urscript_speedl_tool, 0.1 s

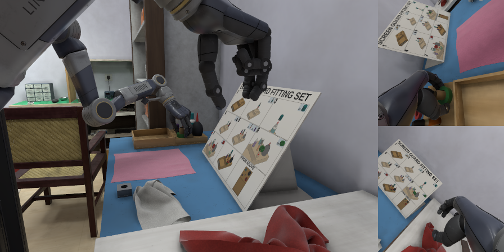R 69 36 356, 18 98 9, 87 -20 44, 40, tips 15 19 124, 24 74 125, 6 74 125, -10 40 66, -21 39 59. L -31 263 1006, 18 97 16, -72 1 69, 39, tips 16 -21 124, 23 -75 125, 7 -74 125, -10 -43 56, -22 -42 50. Base. Camera 310, 0 23 97, 100 0 0

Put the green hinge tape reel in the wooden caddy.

speedl(in_tool([0.000, 0.000, 0.000, 0.00, 0.00, 0.00]), a=5) # right
rq_move(149) # right
set_thumb([0.000, 0.000, 0.000]) # right
set_index([0.000, 0.000, 0.000]) # right
set_middle([0.000, 0.000, 0.000]) # right
set_ring([0.000, 0.000, 0.000]) # right
set_little([0.000, 0.000, 0.000]) # right
speedl(in_tool([0.000, 0.000, 0.000, 0.00, 0.00, 0.00]), a=5) # left
rq_move(143) # left
set_thumb([-0.002, 0.036, 0.001]) # left
set_index([-0.001, -0.036, 0.000]) # left
set_middle([0.000, -0.023, 0.002]) # left
set_ring([0.000, 0.000, 0.000]) # left
set_little([0.000, 0.000, 0.000]) # left
set_base([0.000, 0.000, 0.00])
